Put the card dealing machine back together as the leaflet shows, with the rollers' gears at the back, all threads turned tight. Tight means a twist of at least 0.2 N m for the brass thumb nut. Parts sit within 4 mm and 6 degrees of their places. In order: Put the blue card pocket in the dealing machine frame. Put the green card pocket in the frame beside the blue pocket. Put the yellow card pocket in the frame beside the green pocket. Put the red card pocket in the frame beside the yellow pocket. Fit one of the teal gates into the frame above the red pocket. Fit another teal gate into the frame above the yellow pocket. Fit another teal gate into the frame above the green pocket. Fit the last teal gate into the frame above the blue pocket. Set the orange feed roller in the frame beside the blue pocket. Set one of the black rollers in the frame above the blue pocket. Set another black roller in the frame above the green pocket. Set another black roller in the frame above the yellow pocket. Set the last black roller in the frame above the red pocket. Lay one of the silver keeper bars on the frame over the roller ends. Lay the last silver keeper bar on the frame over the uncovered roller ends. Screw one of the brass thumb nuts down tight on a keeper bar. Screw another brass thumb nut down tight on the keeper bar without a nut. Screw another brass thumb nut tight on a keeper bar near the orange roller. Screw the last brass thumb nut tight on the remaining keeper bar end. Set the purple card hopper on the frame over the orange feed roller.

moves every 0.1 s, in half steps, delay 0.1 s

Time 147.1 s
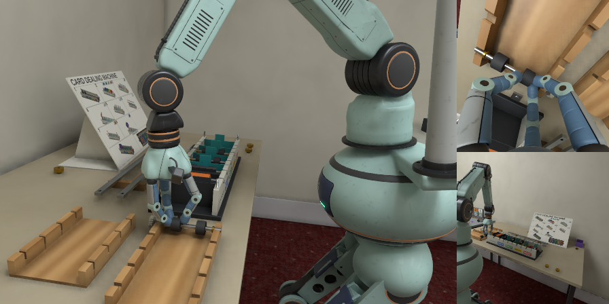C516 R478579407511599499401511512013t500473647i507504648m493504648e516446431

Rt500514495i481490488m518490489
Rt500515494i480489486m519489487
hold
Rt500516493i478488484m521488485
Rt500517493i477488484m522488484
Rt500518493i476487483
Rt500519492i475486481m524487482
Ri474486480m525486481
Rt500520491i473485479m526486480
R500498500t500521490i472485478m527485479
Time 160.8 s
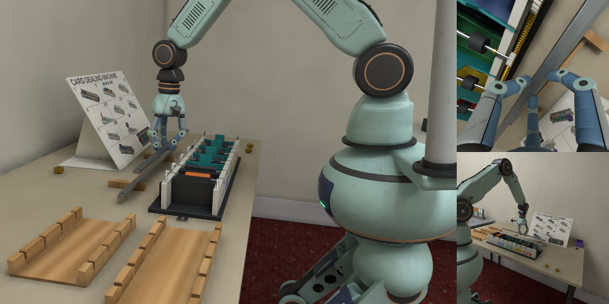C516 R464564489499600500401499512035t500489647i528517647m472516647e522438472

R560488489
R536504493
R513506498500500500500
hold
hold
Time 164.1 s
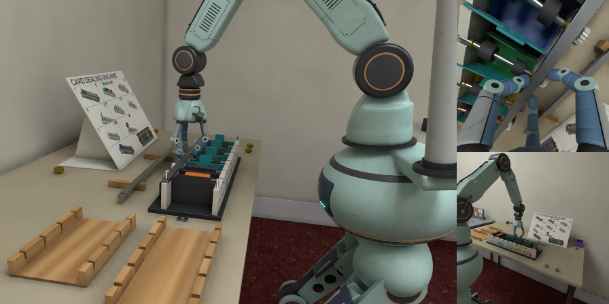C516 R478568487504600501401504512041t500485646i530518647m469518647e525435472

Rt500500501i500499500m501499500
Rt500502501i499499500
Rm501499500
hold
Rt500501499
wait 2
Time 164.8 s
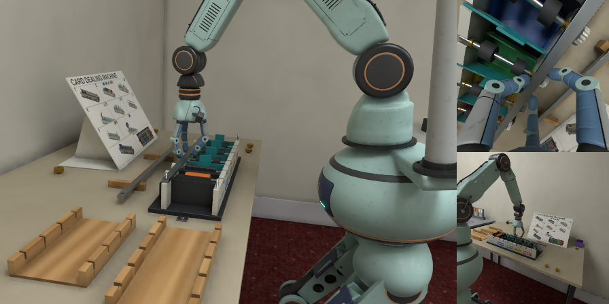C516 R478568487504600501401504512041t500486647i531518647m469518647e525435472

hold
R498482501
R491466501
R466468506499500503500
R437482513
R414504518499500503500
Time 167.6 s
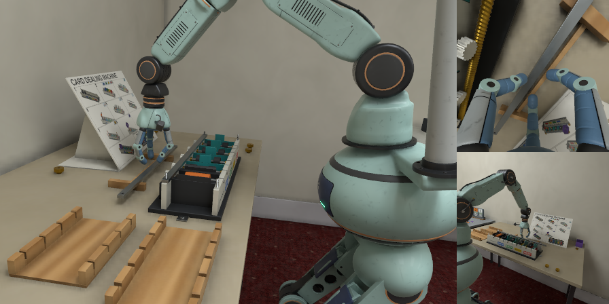C516 R451577493500600500401500512040t500481646i528516647m472516647e511453475

R500522500
R500524500
R500520500
R500510500
R500504500
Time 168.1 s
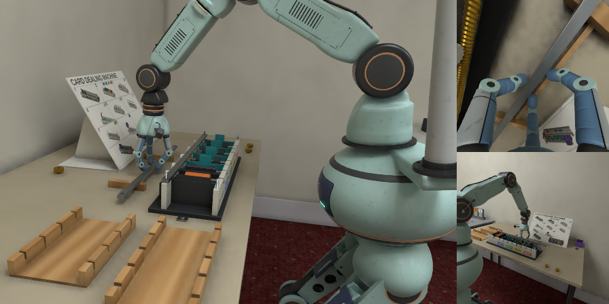C516 R451581492500600500401500512040t500481646i528516647m472516647e509456476

hold
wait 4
Rt500505500
hold
Rt500506500
Rt500507499
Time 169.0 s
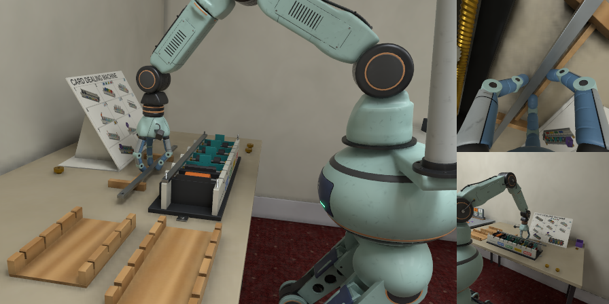C516 R451582492500600500401500512038t500484647i528516647m472516647e509457476

hold
Rt500507499
Rt500507497i499498499
Rt500507498i499496499m501498500
Ri499494499m501496499
Ri499493499m501494499
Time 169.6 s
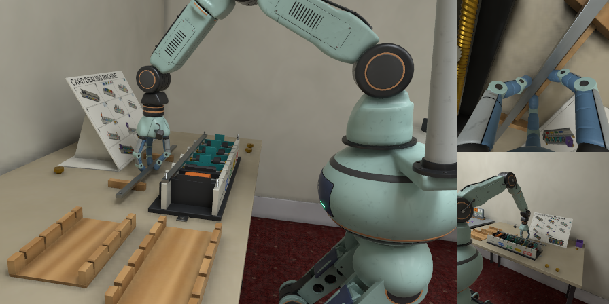C516 R451582492500600500401500512035t500490647i528518647m472518647e509457476

Ri498492498m501493498
hold
hold
hold
hold
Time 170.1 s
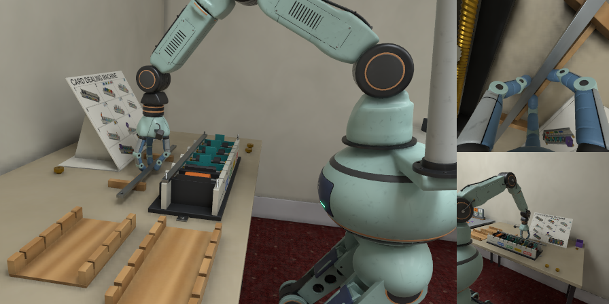C516 R451582492500600500401500512034t500489648i528516646m472516646e509457476

hold
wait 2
R500482500
R504460499
R515438497
R530428495
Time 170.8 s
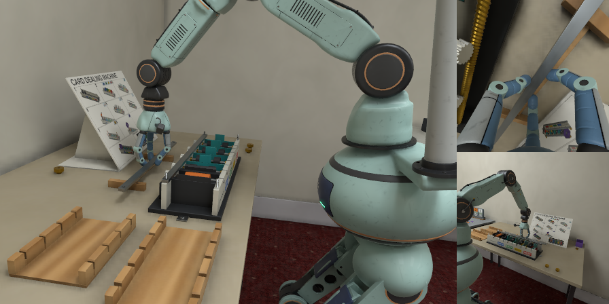C516 R451578492500600500401500512035t500488648i528515646m472516646e510454475

R549428491500502500500
R564438489
R579450486
R591460485
R599470483
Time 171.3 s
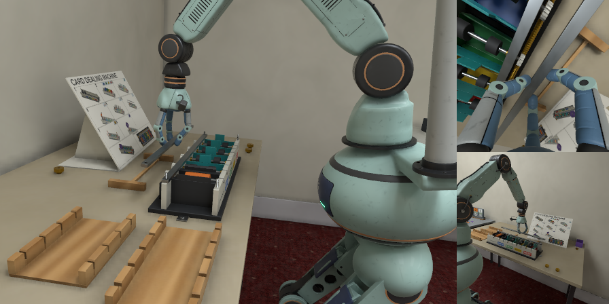C516 R468560489499600500401499513035t500488648i528515646m472516646e524436472

R603478482499500496500
R604482484
R606488483
R603500482
R593514484
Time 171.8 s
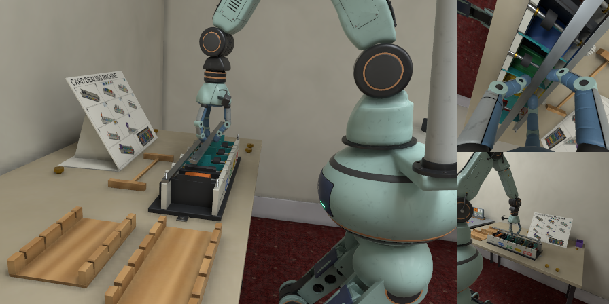C516 R496556485500600500401500513035t500488648i528515646m472516646e540422468

R561528491
R527532497
R506522498
R500506500499500498500
hold
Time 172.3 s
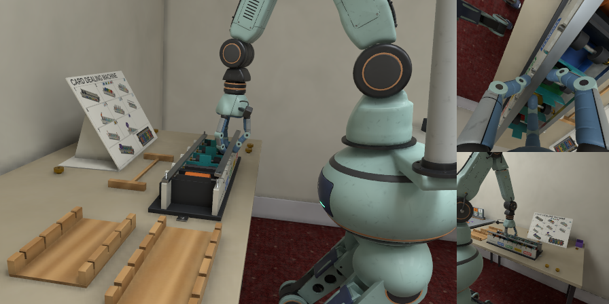C516 R507562483501600500401501513035t500488648i528515646m472516646e542421468

hold
hold
hold
R499500498499500496500
R498502497499500491500
R497504495499500491500
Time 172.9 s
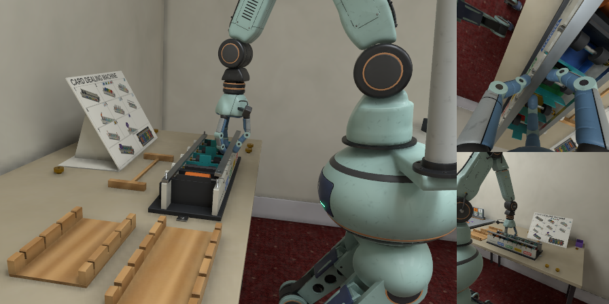C516 R507562483504600499401504513035t500488648i528515646m472516646e542421469

R497504495497500492500
R498504497498500494500
R499508498499500496500
R499508498
R500508500499500498500
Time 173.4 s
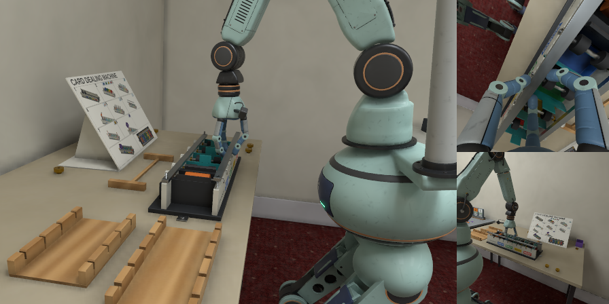C516 R506563482510600498401510513034t500488648i528515646m472516646e538423469

R500498500500500500500
hold
hold
hold
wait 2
R500496500
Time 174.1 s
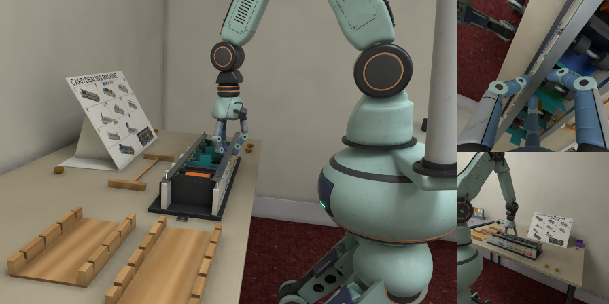C516 R506563482510599498401510513034t500488648i528515646m472516646e538424469

R500492500
R500490500
R500492500
hold
hold
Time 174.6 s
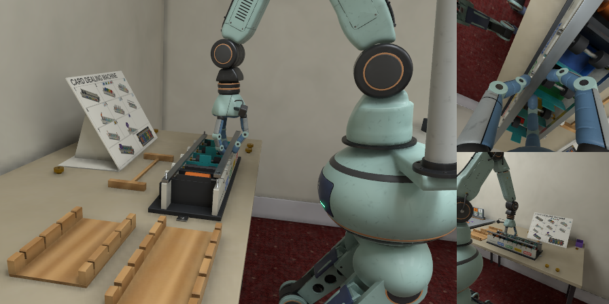C516 R506562482510600498401510513034t500488648i528515646m472516646e539423469

hold
R500500500499500498500
R498500501497500495500
R498500501497500492500
R499502503497500492500
R500504500
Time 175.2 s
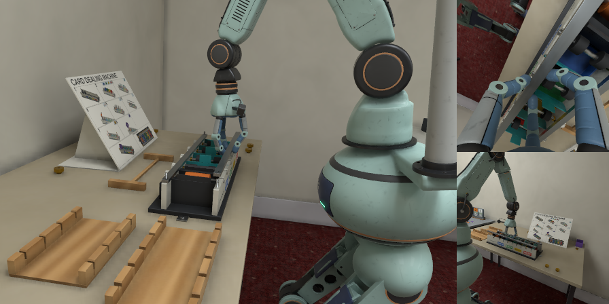C516 R506562482514599496402514512034t500488648i528515646m472516646e538424469

R500508500499500498500
R500510500
R500510500
R500500500
hold
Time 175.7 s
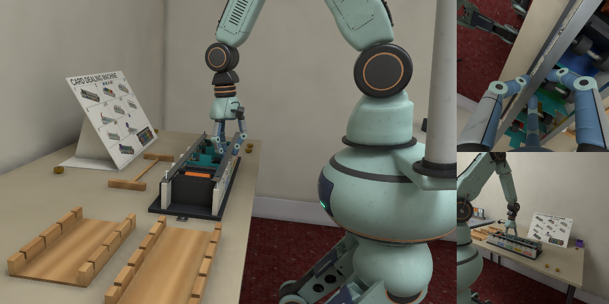C516 R506564482515599495402516512034t500488648i528515646m473516646e536425470

hold
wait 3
R500498500
R500496500
R500492500
R500490500
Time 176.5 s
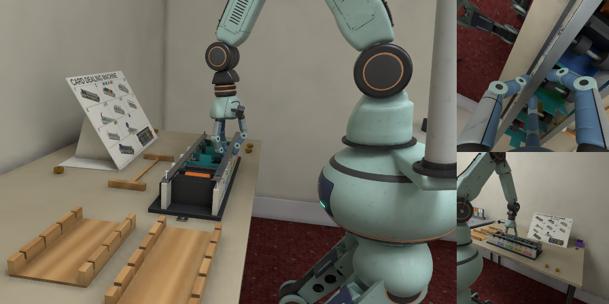C516 R506563482515599495402515512034t500488648i528515646m472516646e536425470

R500492500
hold
R500498500
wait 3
R501500502499498498500
R499502503496498498500
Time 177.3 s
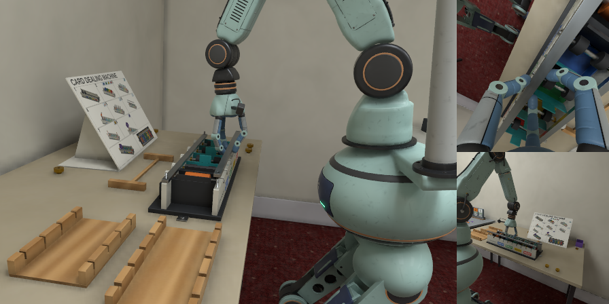C516 R506562482515599495402515512034t500488648i528515646m472516646e537424470

R499504503496500498500
R499504503
R498506501
R500508500
R500510500
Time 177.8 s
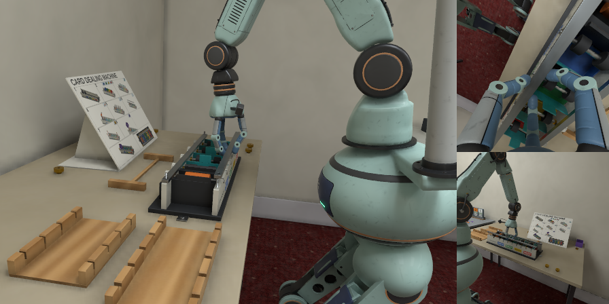C516 R506563483517598493402517512034t500488648i528515646m472516646e536425471

R500510500497500499500
R500498500500500500500
hold
R502498499500500500500
hold
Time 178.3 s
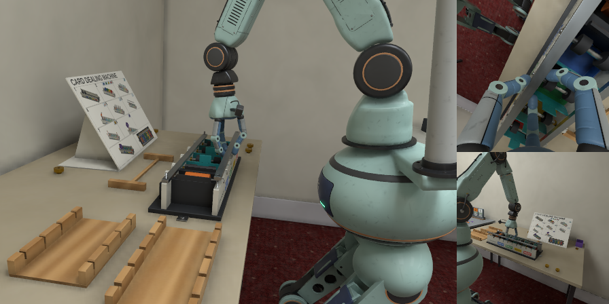C516 R506563483516598493402517512034t500488648i527515646m473516646e535426471

hold
hold
R500496500
R500492500
R500490500
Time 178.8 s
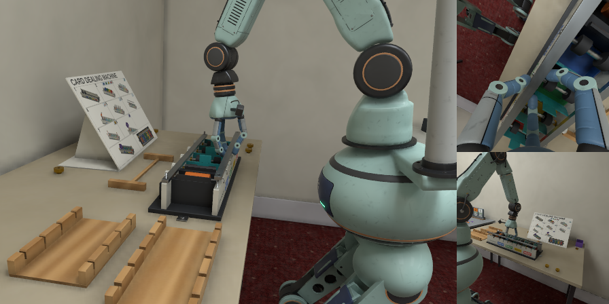C516 R506563483517598493402517511034t500488648i527515646m472516646e536426471

R500490500
hold
hold
hold
R499500498499500498500
R498500497498500494500
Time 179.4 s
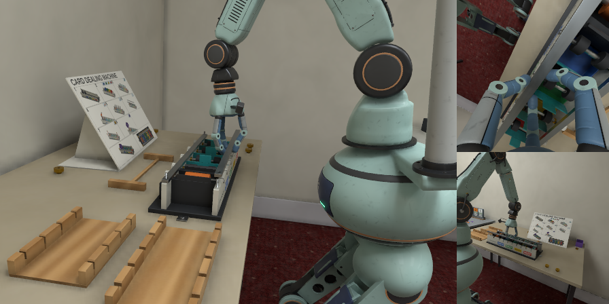C516 R506562483517598493402517511034t500488648i527515646m472516646e537425471

R498502497499500491500
R498502497499502488500
R498504497499502491500
R497506499499500496500
R500508500
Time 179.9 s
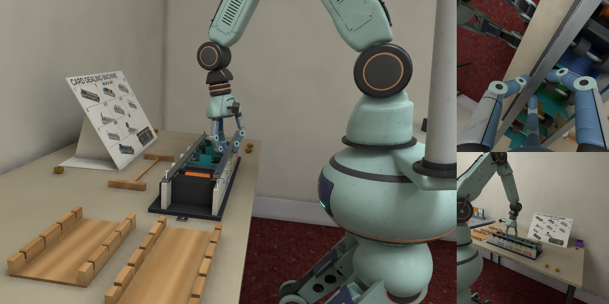C516 R506562482524597492404525512034t500488648i527515646m472516646e533427471

R500510500
R500510500
R500498500
hold
hold
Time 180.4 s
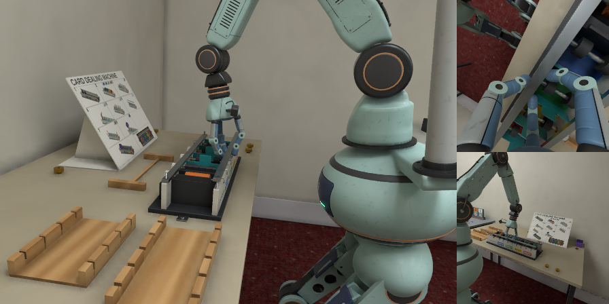C516 R506564482525597492404525512034t500488649i527515645m473515646e532428471

hold
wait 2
R500496500
R500492500
R500490500
R500492500
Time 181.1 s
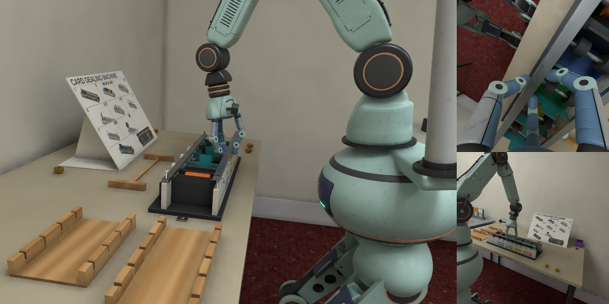C516 R506563482524597492404525512034t500488649i527515646m473515646e533428471

hold
hold
hold
R500500500499500498500
R498500501497500499500
R498502504496500501500
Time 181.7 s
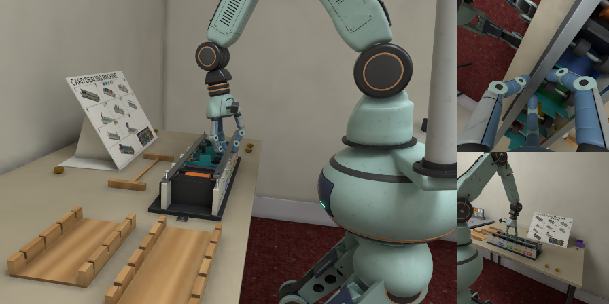C516 R506562482525596491404526512034t500488649i527515646m473515646e533427471

R498502504494500499500
R499504503496500501500
R498508501498500501500
R500510500
R500510500
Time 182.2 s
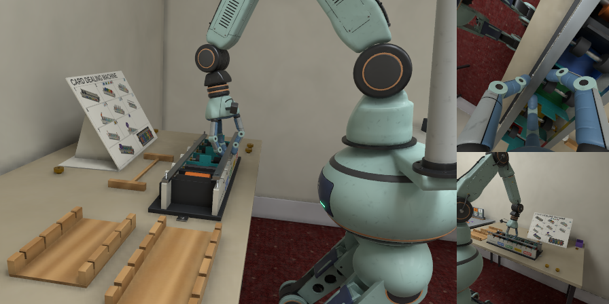C516 R506564482525596488404526511034t500488649i527515646m473515646e532429473

R500500500
hold
R500498500
hold
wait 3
R500496500
